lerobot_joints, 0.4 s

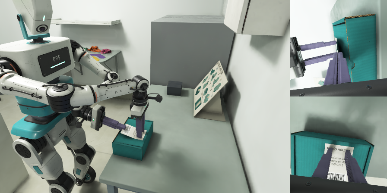R joints 82 5 -85 52 81 -89 47, 577 -42 90, 0 0 -100, -1 -100 0, 34. L joints 56 5 -107 103 159 103 -167, 485 -39 97, 97 -1 -25, -25 0 -97, 0. Torso joints 376. Base. Camera 777 -693 650, -23 85 -47, 97 26 0
{"right_j1.pos": 82.0, "right_j2.pos": 4.7, "right_j3.pos": -84.8, "right_j4.pos": 52.0, "right_j5.pos": 80.8, "right_j6.pos": -88.8, "right_j7.pos": 47.5, "right_grip.pos": 27, "left_j1.pos": 55.7, "left_j2.pos": 5.2, "left_j3.pos": -106.9, "left_j4.pos": 103.2, "left_j5.pos": 159.0, "left_j6.pos": 102.8, "left_j7.pos": -167.0, "left_grip.pos": 0, "t1.pos": 376.2, "forward.pos": 0.0, "left.pos": 0.0, "turn_left.pos": 0.0}

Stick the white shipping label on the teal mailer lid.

{"right_j1.pos": 81.3, "right_j2.pos": 4.8, "right_j3.pos": -84.9, "right_j4.pos": 51.8, "right_j5.pos": 80.4, "right_j6.pos": -88.0, "right_j7.pos": 47.2, "right_grip.pos": 27, "left_j1.pos": 55.3, "left_j2.pos": 5.1, "left_j3.pos": -106.9, "left_j4.pos": 102.8, "left_j5.pos": 159.2, "left_j6.pos": 102.6, "left_j7.pos": -167.1, "left_grip.pos": 0, "t1.pos": 376.0, "forward.pos": 0.1, "left.pos": 0.0, "turn_left.pos": 0.0}
